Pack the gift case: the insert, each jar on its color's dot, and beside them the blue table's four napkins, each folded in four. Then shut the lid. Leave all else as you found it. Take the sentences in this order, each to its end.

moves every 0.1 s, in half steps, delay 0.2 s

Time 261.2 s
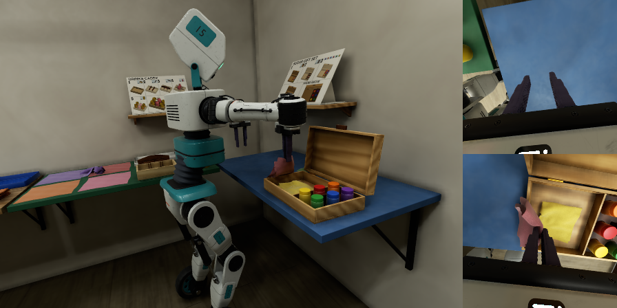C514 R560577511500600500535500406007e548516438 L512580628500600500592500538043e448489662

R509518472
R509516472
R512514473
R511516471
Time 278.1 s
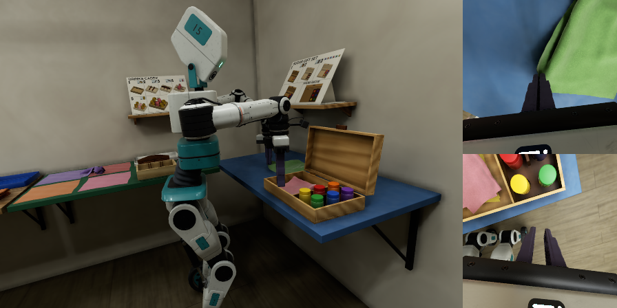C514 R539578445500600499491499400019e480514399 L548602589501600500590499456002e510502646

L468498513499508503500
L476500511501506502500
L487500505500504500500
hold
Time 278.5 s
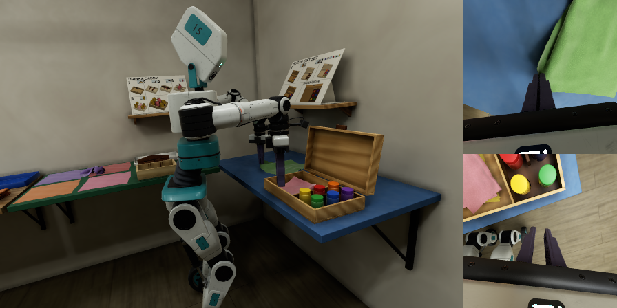C514 R539578445500600499491499400019e480514399 L538601593500600500585500448002e504501652

hold
hold
hold
R501500502 B500500501
L502500499 B500500503
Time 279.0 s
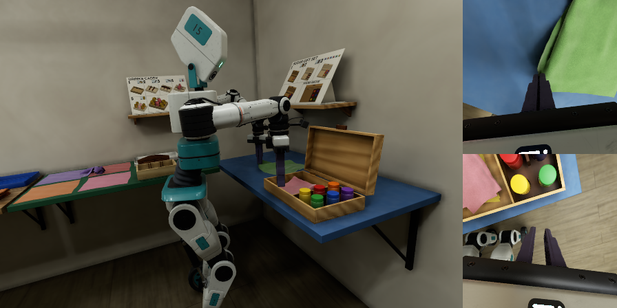C514 R539578445500600499491499400019e480514399 L536601594500600500585500447002e503501653

R504500503500498500500 L503500498 B500500505
R505500504 L503500496500502500500 B500500507
R506500506 L503500494 B500500509
R506500506500498500500 L505500493500504500500 B500500511
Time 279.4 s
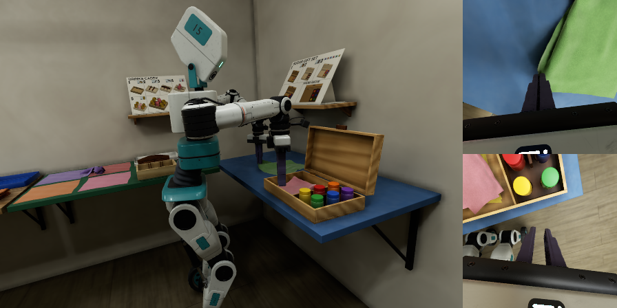C514 R541578447500600499493499400019e482514399 L536601595500600500585500447002e502501653

R506500506 L508500489 B500500512
R505500504 L508500486500504500500 B500500514
R505500504500498500500 L510500485500506500500 B500500515
R503500505 L512500484500506500500 B500500517
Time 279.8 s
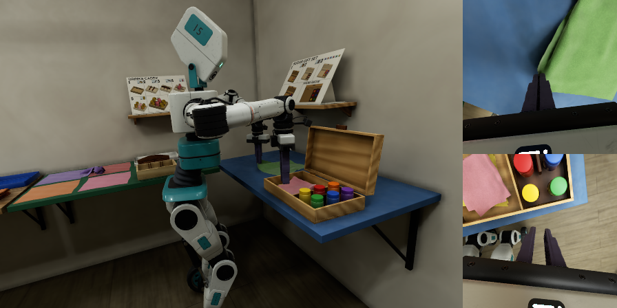C514 R545578451500600499498499400019e488514401 L535601596500600500586500448002e500501653

R503500505 L513500481500506500500 B500500519
R505500504 L514500480500506500500 B500500520
R505500504500498500500 L515500478500508500500 B500500520
R502500503 L517500477500508500500 B500500521
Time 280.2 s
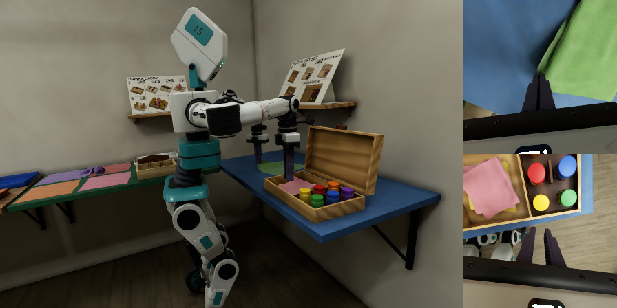C514 R550578458500600499504499400019e496514404 L535601597500600500586500449002e497502653

R502500503 L518500474499508498500 B500500523
R502500503 L518500474499508498500e522498478 B500500523
R502500503 L518500474500508500500e525494475 B500500523
L519500473500510500500 B500500524
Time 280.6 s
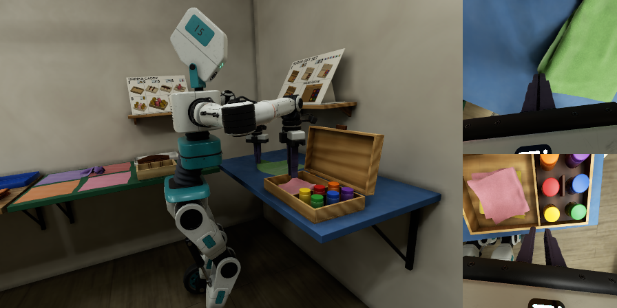C514 R555578466500600499512499401019e506515408 L534601597500600500587500450002e494502652

L519500473500510500500 B500500524
L521500472500510500500 B500500524
L520500470500510500500 B500500523
L520500470499508498500 B500500523
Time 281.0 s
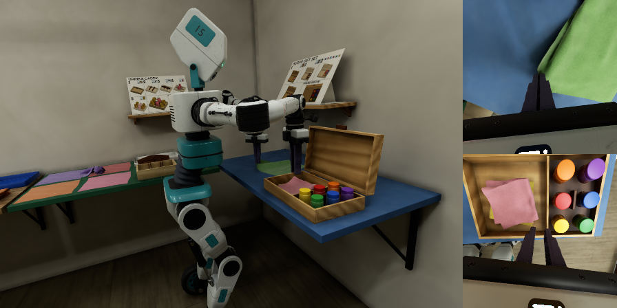C514 R560578474500600499519499402019e515515412 L534601598500600500587500450002e491502650

L520500470499508498500 B500500523
L519500473500510500500 B500500522
R499500498 L519500473500510500500 B500500521
R498500497 L519500473500508500500 B500500520
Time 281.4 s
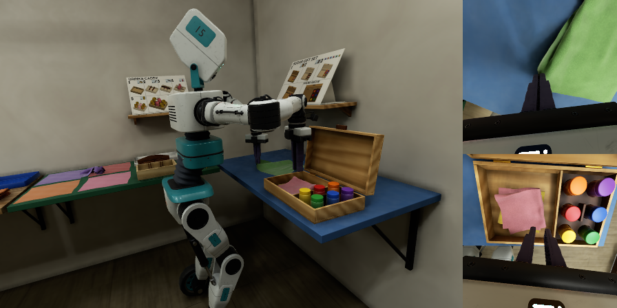C514 R564578482500600499526499403019e524515418 L534601598500600500587500450002e488503648

R498500497 L519500476500508500500 B500500519
R500500496 L517500477500508500500 B500500517
R499500494500502500500 L516500475500508500500 B500500516
R499500494 L515500478500508500500 B500500514
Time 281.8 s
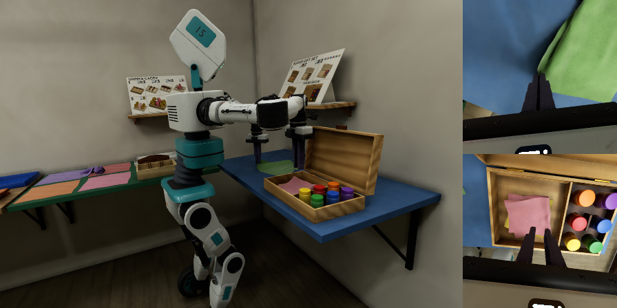C514 R566578489500600500532499405019e530515422 L534601597500600500586500450002e486504646

R497500495 L513500481499506498500 B500500513
R497500495 L512500484499506498500 B500500511
R497500495500502500500 L512500484500506500500 B500500509
R498500492 L510500485 B500500507
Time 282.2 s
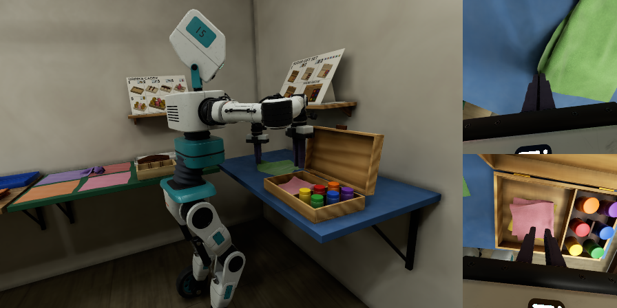C514 R568578492500600500535499406019e534514425 L535601597500600500586500449002e484505644

R498500492500502500500 L509500488500504500500 B500500506
R499500494 L507498492
R499500494500502500500 L505500493
R498500492 L503500494500502500500
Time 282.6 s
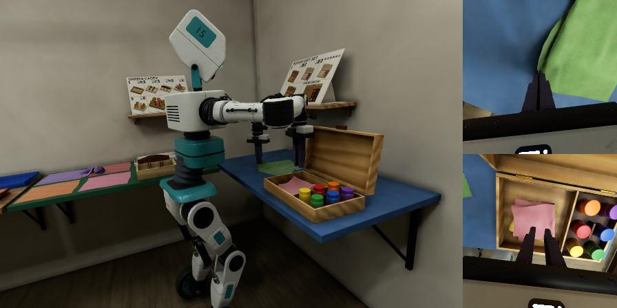C514 R568578493500600499535499406019e535514426 L536601596500600500585500448002e484506643

R497500495 L502500495
hold
hold
R496500514 L500500500
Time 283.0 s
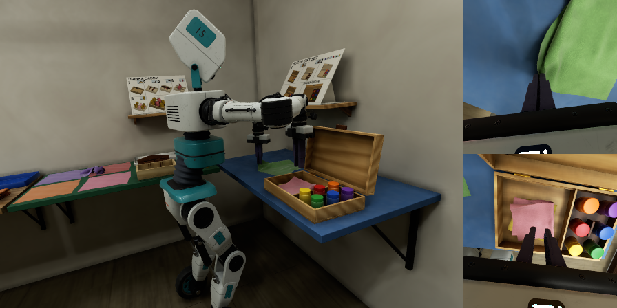C514 R568578492500600500535499406019e534514425 L536601594500600500585500447002e485506642

R492500527
R488498544
R484498557
R479500574
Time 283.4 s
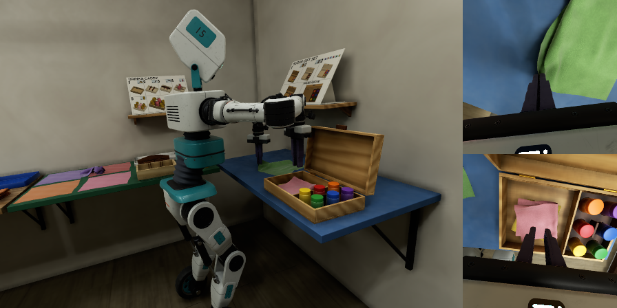C514 R567578496500600499535499406019e536514427 L536601594500600500585500447002e485506642

R477502586500500500503
R478506588500506500500
R483510588500512500508
R490520584501520502500
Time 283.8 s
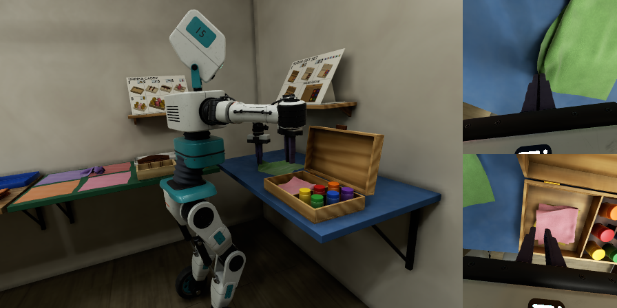C514 R562578513501600499534499406019e548517438 L536601594500600500585500447002e485506641

R495528581503528501514e539516574
R497532580502532499500e534516573
R499530581502534499506e530518577
R499532581503534501500e523520574
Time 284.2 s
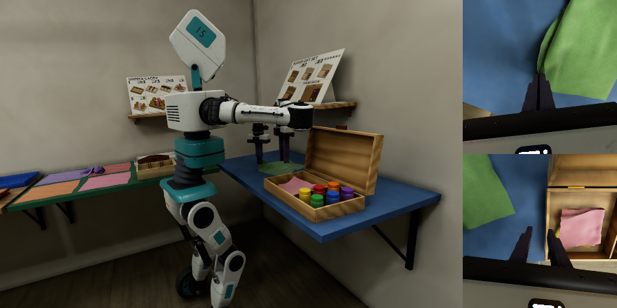C514 R560583531500600499517499401033e559522455 L536601594500600500585500447002e485506641

R500534578502532499500
R501544571502524499500
R501554564502516499500
R503558546502508499500
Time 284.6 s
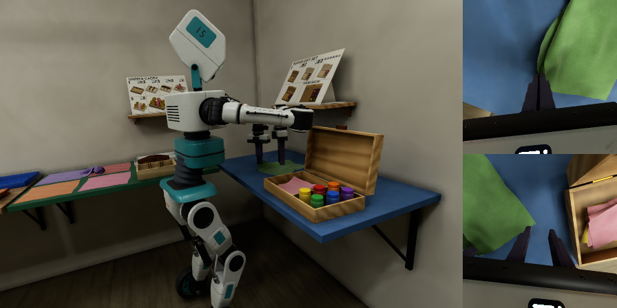C514 R560591549500600499493499400039e565526472 L536601594500600500585500447002e485506642

R504556528502502499503
R502546512
R500534504
R500518500
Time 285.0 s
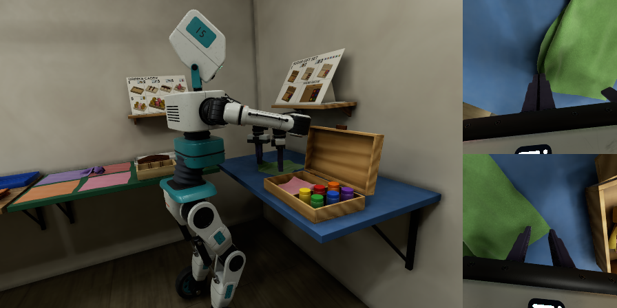C514 R560603557500600499487499401039e565532483 L536601594500600500585500447002e485506642

hold
R502500499
hold
hold
hold
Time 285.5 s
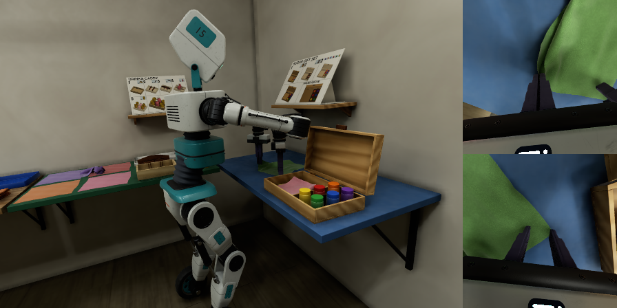C514 R560606558500600500487500401042e564534483 L536601594500600500585500447002e485506642

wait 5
R499502498
R499504498
R500504500
R500504500
hold
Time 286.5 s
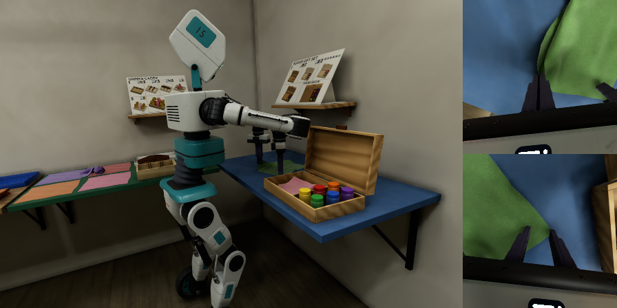C514 R560607557500600500487500401042e564534483 L536601594500600500585500447002e485506642

R500502500
R500502500
R500504500
R500504500
hold
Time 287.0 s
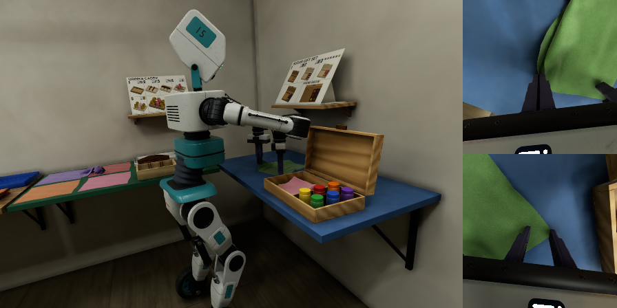C514 R560607557500600500487500401042e564535483 L536601594500600500585500447002e485506642

R500502500
R500502500
R500502500
R500502500500500500495
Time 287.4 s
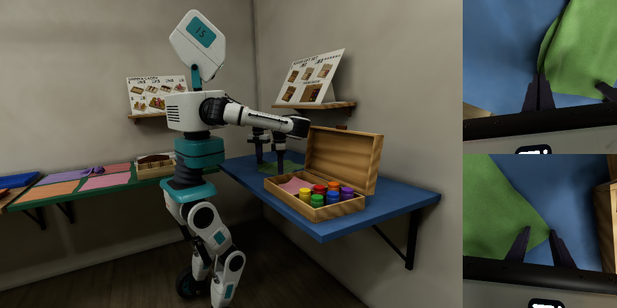C514 R560608557500600500487500401042e564535483 L536601594500600500585500447002e485506642

R500504500
hold
R500502500
R500504500500500500496
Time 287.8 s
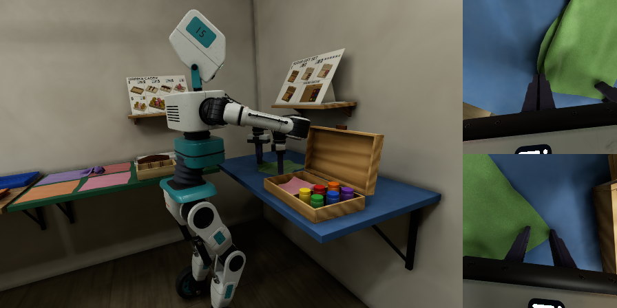C514 R560608557500600500487500401042e564535483 L536601594500600500585500447002e485506642

R500506500
R500506500
hold
R500508500500500500495
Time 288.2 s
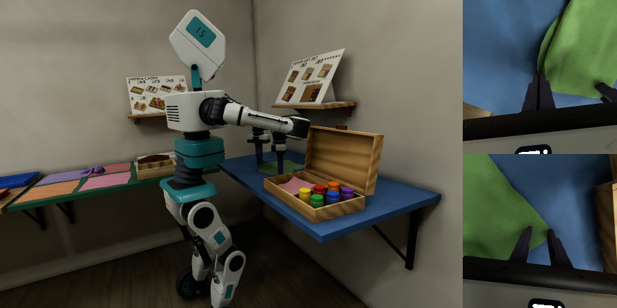C514 R560609557500600500487500401033e564535483 L536601594500600500585500447002e485506642

hold
hold
hold
R500506500500500500496
hold
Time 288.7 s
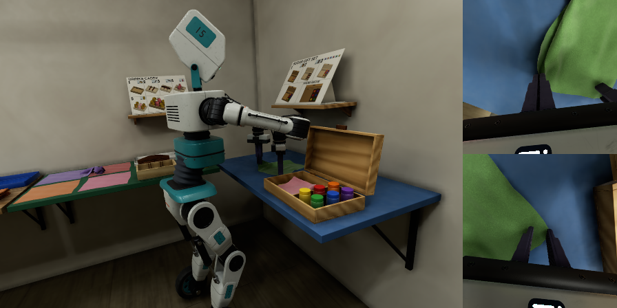C514 R560609557500600500488500401029e564535483 L536601594500600500585500447002e485506642

hold
hold
R499508498500500500495
hold
hold
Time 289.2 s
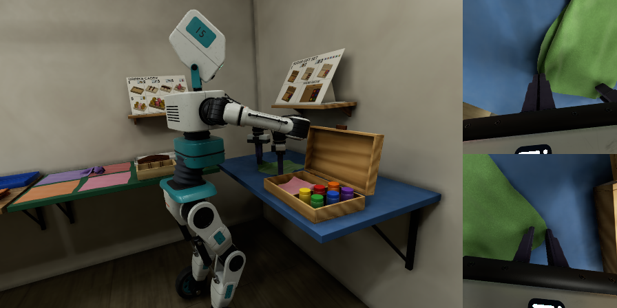C514 R560609558500600500488500401020e564535483 L536601594500600500585500447002e485506642

hold
R502506499501500502497
R502508499501500502497
hold
hold
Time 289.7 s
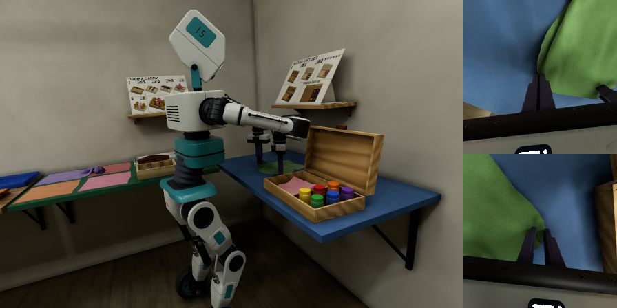C514 R560609558500600500488500401017e564535483 L536601594500600500585500447002e485506642

R499506498500500500495
hold
hold
hold
R500506500500500500493
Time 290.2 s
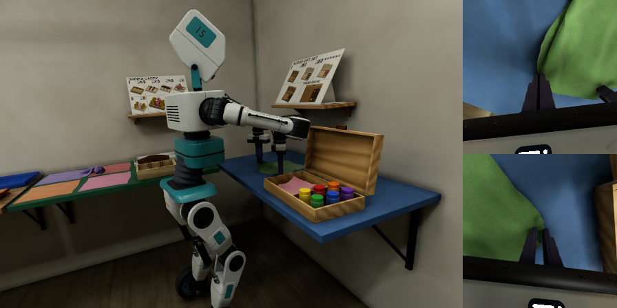C514 R560609557500600500488500401013e564535482 L536601594500600500585500447002e485506642

R500506500500500500493
R499506498500500500495
hold
hold
hold
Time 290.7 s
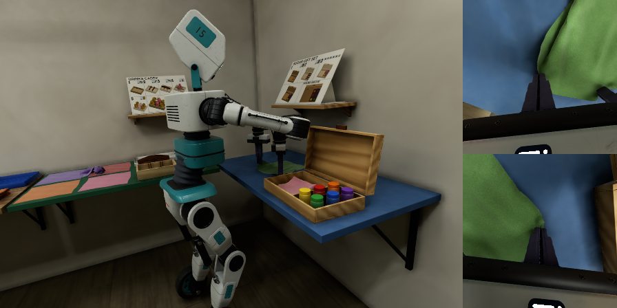C514 R560609558500600500488500401003e564535482 L536601594500600500585500447002e485506642

hold
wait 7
R500498500 L505494504
R501486502 L509486508
R503470505 L516478512
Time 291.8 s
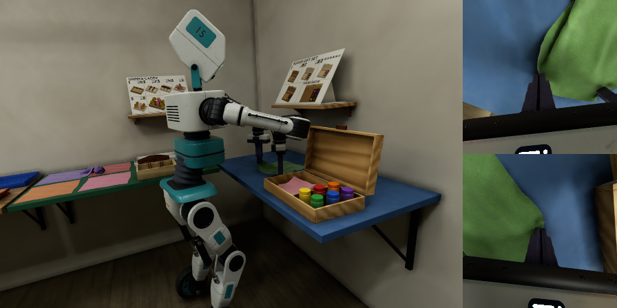C514 R560609557500600500488500401001e564535482 L536601594500600500585500447002e485506642

R504458507 L520470514
R505448509 L524460519
R506440510500502500500 L526454522
R511438512498504501500 L525450520500498500500
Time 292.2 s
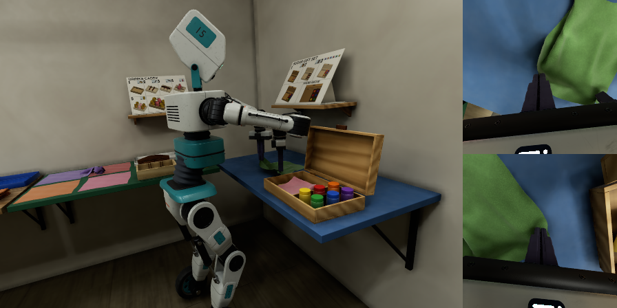C514 R561602559500600500488500401001e565533483 L540596597500600500585500447002e485504642

R514438513498506501500 L523446517
R515438514500506500500 L520446516500498500500
R515438514500506500500 L520446516500498500500
R517440514500506500500 L520446516502496499500
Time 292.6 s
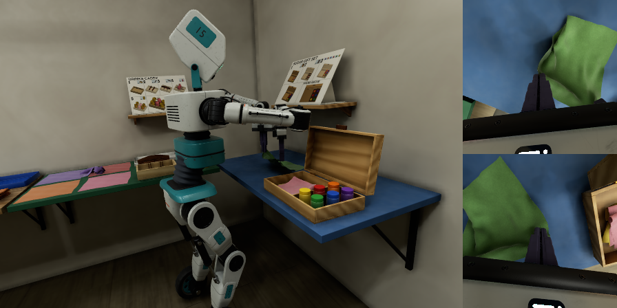C514 R563588561500600500484500401001e566527486 L545584602500600500585500448002e484500642

R517438514500506500500 L520446514
R516438512500506500500 L520446514500498500500
R516438512500506500500e503456517 L520446514500498500500
R516440512497504499500e500446516 L519444513500498500500e501474486
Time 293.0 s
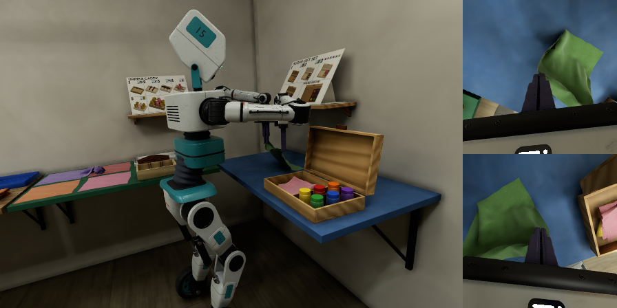C514 R567574564500600500480500402001e567521490 L550572605500600500587500450002e484496640

R515438510499504498500e499444514 L515442510
R514436508500502500500e497446511 L514442508
R513438507e494444510 L513444507
R512448505e492448507 L512450505
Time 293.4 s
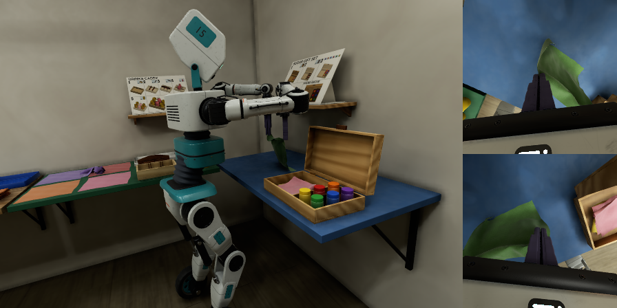C514 R570560567500600500476500403001e567511493 L553559608500600500587500451002e484490638

R509454504e493460504 L509458504
R506466503e495474503 L506468503
R504478503e496480505 L504478500
R503488501 L502490499
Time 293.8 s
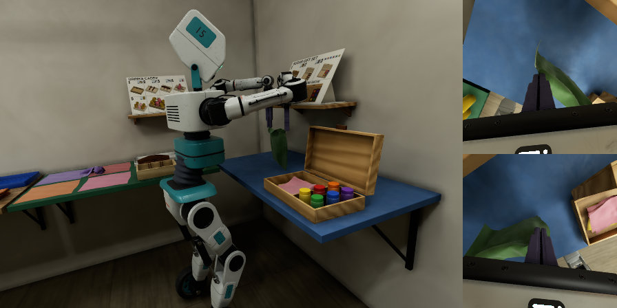C514 R572549568500600500477500403001e566500495 L556549609500600500587500451002e485486634

hold
hold
hold
hold
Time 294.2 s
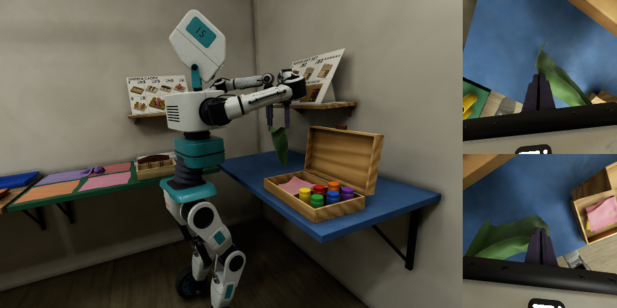C514 R573547568500600500477499403001e565497496 L556547609500600500587500451002e485485633

hold
hold
hold
hold
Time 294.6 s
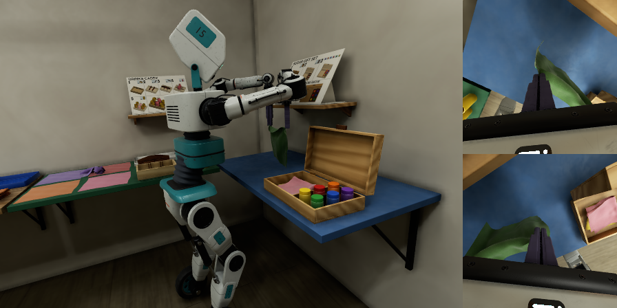C514 R573547568500600500477500403001e565497495 L556547609500600500587500451002e485485633

hold
hold
hold
hold
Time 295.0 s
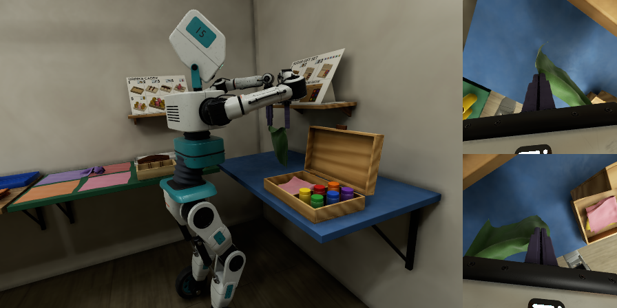C514 R573547568500600500477500403001e565497495 L556547609500600500587500451002e485485633

hold
hold
hold
hold
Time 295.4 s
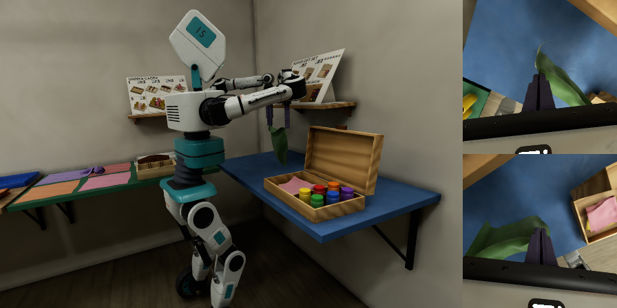C514 R573547568500600500477500403001e565497495 L556547609500600500587500451002e485485633

hold
R502500508501500497500 L502500508501500497500
R504500516503500494500 L504500516502500495500
R505500525504500491500 L505500525504500491500
R505502529505500488500 L504500532507500487500
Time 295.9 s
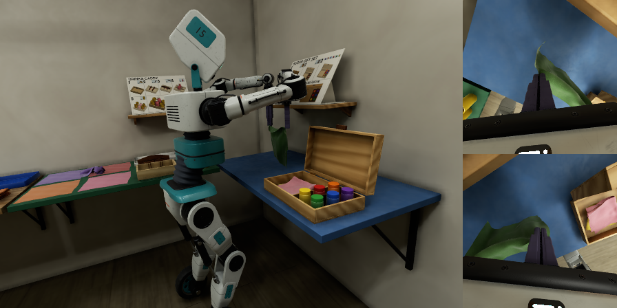C514 R573547568500600500477500403001e565497496 L556547609501600500587499451002e485485634

R506502540506500485500 L506500540507500484500
R509500545508500482500 L508500546506500483500
R510500550509500479500 L510502550506500483500
R509500548507500480500 L510502550508500482500
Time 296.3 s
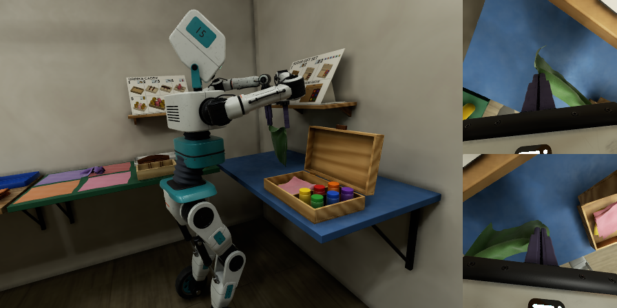C514 R574548575509600503477505403001e565496500 L557547616510599504587494451002e480484639

R509500548508500482500 L509500548509500479500
R511500549510500481500 L509498548507500480500
R509500548510500481500 L509498548508500482500
R509498548508500482500 L509500548508500482500
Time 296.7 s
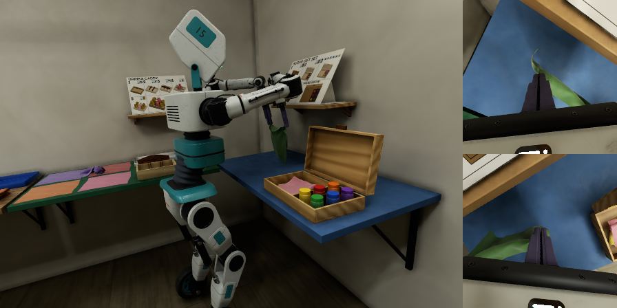C514 R576548586523597509478514403001e563495506 L559548627524597510585484450002e473484646

R507498542506500483500 L508500543506500483500
R506500536506500485500 L506500536506500485500
R505500525506500490500 L503500526504500491500
R505500518505500493500 L504498519503500494500
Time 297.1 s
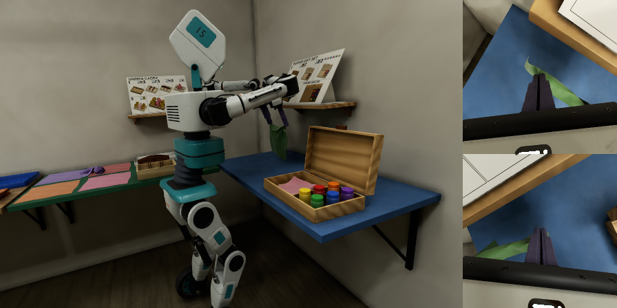C514 R578547596536592514481522404001e561494512 L561547637537592515582475449002e465485652

hold
hold
L500500500
hold
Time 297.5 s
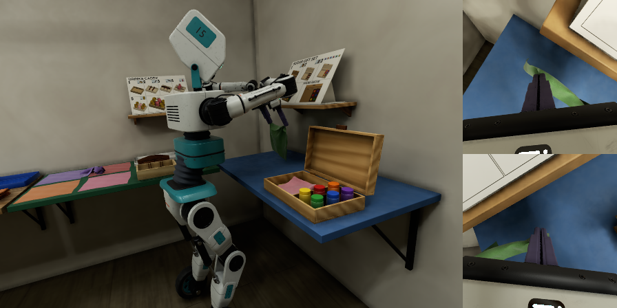C514 R579547600542589517482526405001e560494514 L562547641542589517581472448002e463486654

hold
hold
hold
hold
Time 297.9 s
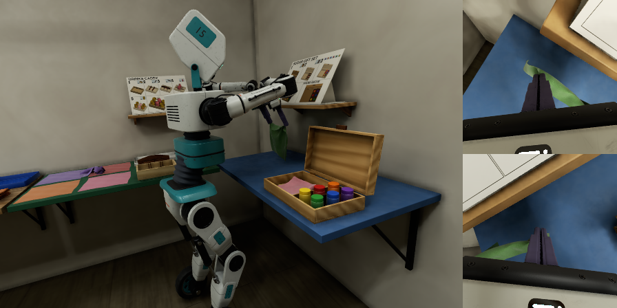C514 R579547600542589517482526405001e560494514 L562547641542589517581472448002e463486654

hold
hold
hold
hold
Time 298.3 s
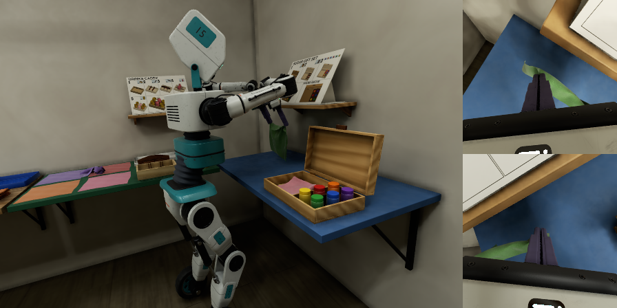C514 R579547600542589517482526405001e560494514 L562547641542589517581472448002e463486654

hold
hold
hold
hold
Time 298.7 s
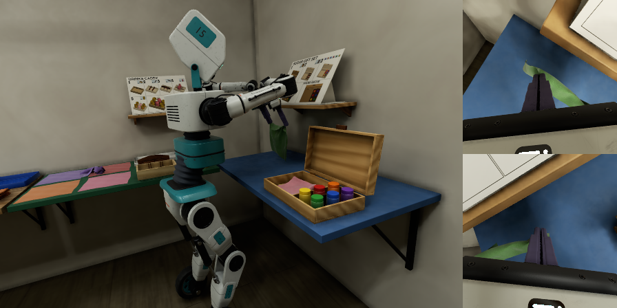C514 R579547600542589517482526405001e560494514 L562547641542589517581472448002e463486654

hold
hold
hold
hold
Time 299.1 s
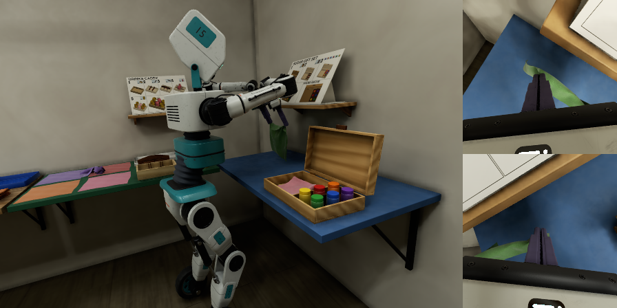C514 R579547600542589517482526405001e560494514 L562547641542589517581472448002e463486654

hold
hold
R498506501 L497508499
R497514499 L497516499500498500500
R494526497501502502500 L496524497497498499500
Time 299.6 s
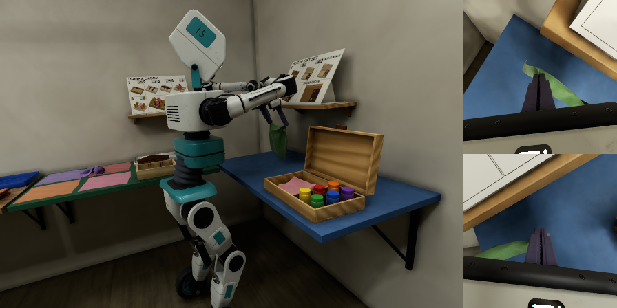C514 R579547600542589517482526405001e560494514 L562547641542589517581472448002e463486654

R493534495502504503500 L493532495497498499500
R488538491500504504500 L486540492497496502500
R481540487 L481542487497496504500e499506503
R476540481498502505500 L475540480497498506500e498500501
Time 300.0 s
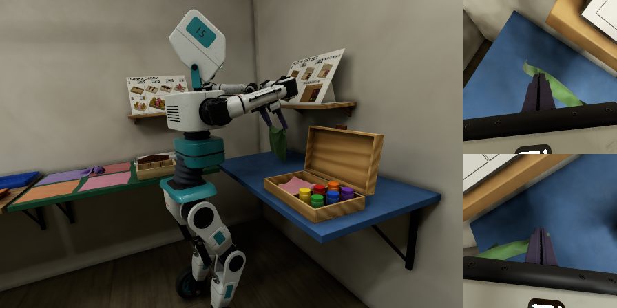C514 R578553599541590517480527406001e561497514 L561552640542589517582472450002e462488655

R470536475498502508500 L468536476496500509500e497504504
R465534474496500509500 L465532474496500509500
R462534473496500509500 L465532474496500509500
R464530472496500509500 L463532475496500509500
